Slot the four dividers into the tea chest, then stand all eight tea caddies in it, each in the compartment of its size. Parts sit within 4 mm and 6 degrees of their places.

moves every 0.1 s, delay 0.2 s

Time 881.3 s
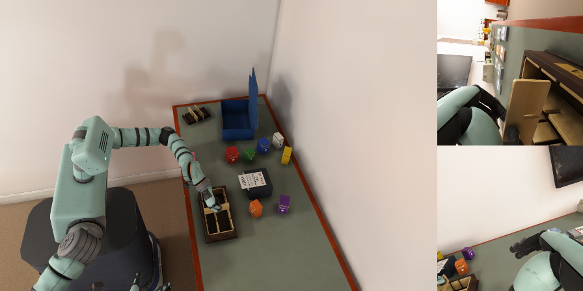C549 R453729316526546585595500470081t513490603i518589604m503590605e354745275 L503776403562579503479512597000t515468590i516455592m506462553e439755487

L498502501499500498500
L498502500500500497500
L497501500501500497500
L496501500501500497500
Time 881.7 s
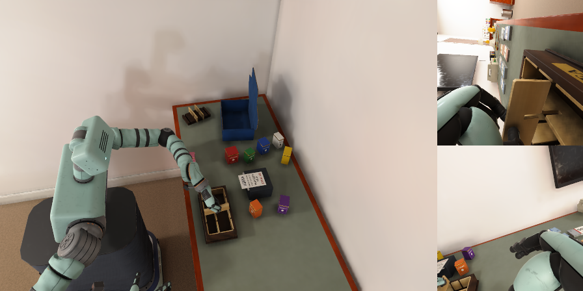C549 R453729316526546585595500470081t513490603i518589604m503590605e354745275 L503777403564576502479516597000t515468590i516455592m506462553e437758488

L495502500500500499500
L496501500
L499501501499500502500
L500503501499500504500
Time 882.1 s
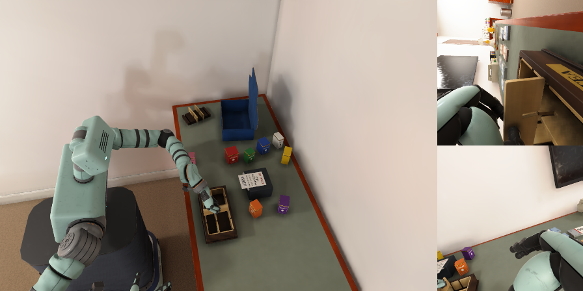C549 R453729316526546585595500470081t513490603i518589604m503590605e354745275 L502778403567575502479515597000t515468590i516455592m506462553e436760488

L501504501499500505500
L502505501499500505500
L502504501499500504500
L500503500500500503500
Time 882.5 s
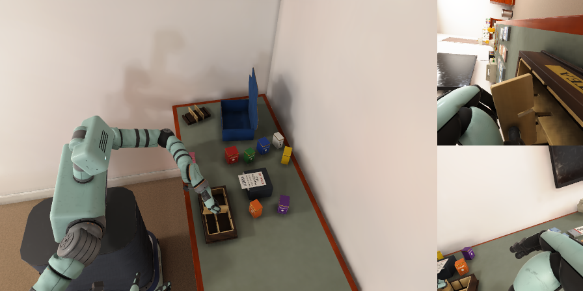C549 R453729316526546585595500470081t513490603i518589604m503590605e354745275 L503780403562578501478516596000t516469590i516455592m506462553e436759488

L499502500
hold
hold
L499496500
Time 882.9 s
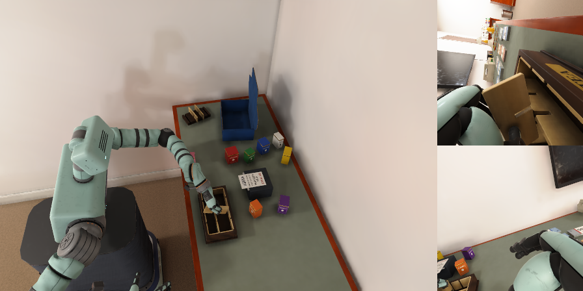C549 R453729316526546585595500470081t513490603i518589604m503590605e354745275 L503780403559581501478515596000t516469590i516455592m506462553e437758488

L498491500
L499487500
L499486501
L498485501
